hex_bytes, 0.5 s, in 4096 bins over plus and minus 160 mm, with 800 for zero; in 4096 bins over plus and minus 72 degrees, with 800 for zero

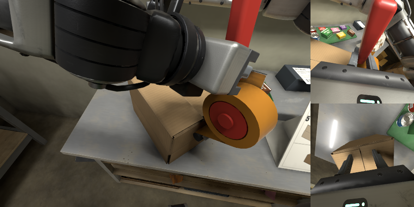R 1 265 391, -8 99 7, 87 3 50, 58. L 129 139 191, 81 43 39, 52 -24 -82, 22. Base. Head -6 50. Camera 1293, 0 77 64, 100 0 0

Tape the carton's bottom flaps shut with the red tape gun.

80080080080080080078E8F981B787800800800FFF800800800800800
